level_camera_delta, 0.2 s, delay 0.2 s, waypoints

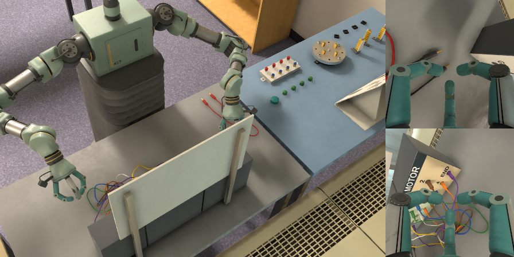R -358 1297 680, 46 69 -55, -45 72 53, 27, tips 0 -21 132, 18 11 133, -19 12 133. L 230 1401 1038, 13 82 -55, 18 -57 -80, 26, tips 0 21 133, 18 -10 133, -18 -11 133. Base. Camera 2317, 3 79 61, 100 -3 0

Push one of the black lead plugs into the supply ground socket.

R470432535518493516500i500500500m500500500 L500528500499501500501t500499499i500500499m500501499 B500500500
